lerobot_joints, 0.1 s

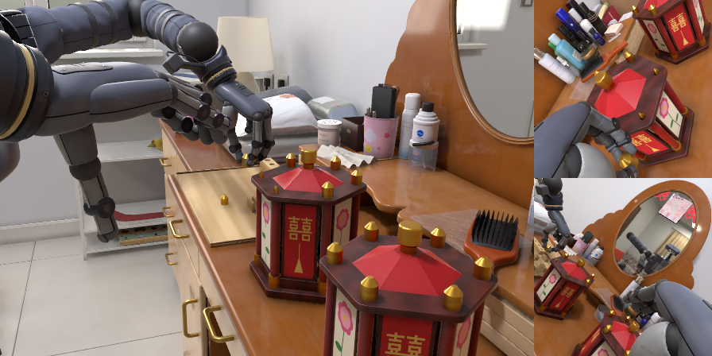R joints 77 109 -70 124 146 -42 -53, 401 -330 322, 34 37 -87, 58 64 50, 96, tips 15 -12 123, 21 106 124, 4 106 125, -13 107 122, -28 104 102. L joints 103 54 -105 123 68 -53 46, 497 138 196, 1 -1 -100, -86 52 -2, 9, tips 14 -33 123, 24 -57 125, 6 -58 125, -10 -42 56, -22 -41 51. Torso joints 649. Base. Camera 464 -749 462, 7 94 -32, 100 -7 1
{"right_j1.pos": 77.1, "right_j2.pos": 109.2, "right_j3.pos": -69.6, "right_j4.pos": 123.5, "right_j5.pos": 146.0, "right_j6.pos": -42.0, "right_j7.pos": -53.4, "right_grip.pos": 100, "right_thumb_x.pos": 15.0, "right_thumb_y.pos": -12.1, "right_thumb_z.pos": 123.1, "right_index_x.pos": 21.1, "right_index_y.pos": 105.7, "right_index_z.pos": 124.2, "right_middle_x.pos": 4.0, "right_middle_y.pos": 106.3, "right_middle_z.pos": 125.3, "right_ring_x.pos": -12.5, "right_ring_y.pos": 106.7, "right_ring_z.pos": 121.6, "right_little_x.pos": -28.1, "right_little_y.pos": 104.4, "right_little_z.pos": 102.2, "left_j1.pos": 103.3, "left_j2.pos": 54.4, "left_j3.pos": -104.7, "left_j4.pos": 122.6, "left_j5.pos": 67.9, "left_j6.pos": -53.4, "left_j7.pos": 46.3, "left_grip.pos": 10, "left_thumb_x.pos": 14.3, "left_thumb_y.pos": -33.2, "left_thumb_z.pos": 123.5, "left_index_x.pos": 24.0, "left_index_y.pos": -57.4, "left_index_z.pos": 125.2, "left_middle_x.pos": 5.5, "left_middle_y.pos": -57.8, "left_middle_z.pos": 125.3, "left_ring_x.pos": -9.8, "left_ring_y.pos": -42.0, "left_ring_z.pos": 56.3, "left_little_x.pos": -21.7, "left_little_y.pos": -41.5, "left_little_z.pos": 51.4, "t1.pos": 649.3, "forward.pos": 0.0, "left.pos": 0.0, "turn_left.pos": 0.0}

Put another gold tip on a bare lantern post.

{"right_j1.pos": 77.1, "right_j2.pos": 109.2, "right_j3.pos": -69.5, "right_j4.pos": 123.5, "right_j5.pos": 146.0, "right_j6.pos": -42.0, "right_j7.pos": -53.4, "right_grip.pos": 100, "right_thumb_x.pos": 14.9, "right_thumb_y.pos": -12.0, "right_thumb_z.pos": 123.1, "right_index_x.pos": 21.1, "right_index_y.pos": 105.6, "right_index_z.pos": 124.2, "right_middle_x.pos": 3.9, "right_middle_y.pos": 106.3, "right_middle_z.pos": 125.3, "right_ring_x.pos": -12.6, "right_ring_y.pos": 106.7, "right_ring_z.pos": 121.6, "right_little_x.pos": -28.2, "right_little_y.pos": 104.3, "right_little_z.pos": 102.2, "left_j1.pos": 105.4, "left_j2.pos": 46.2, "left_j3.pos": -103.3, "left_j4.pos": 118.4, "left_j5.pos": 70.1, "left_j6.pos": -55.4, "left_j7.pos": 50.0, "left_grip.pos": 0, "left_thumb_x.pos": 15.4, "left_thumb_y.pos": -45.3, "left_thumb_z.pos": 119.6, "left_index_x.pos": 22.9, "left_index_y.pos": -50.8, "left_index_z.pos": 122.3, "left_middle_x.pos": 5.4, "left_middle_y.pos": -51.6, "left_middle_z.pos": 121.9, "left_ring_x.pos": -9.9, "left_ring_y.pos": -42.2, "left_ring_z.pos": 56.0, "left_little_x.pos": -21.4, "left_little_y.pos": -41.5, "left_little_z.pos": 51.4, "t1.pos": 648.9, "forward.pos": 0.0, "left.pos": 0.0, "turn_left.pos": 0.0}
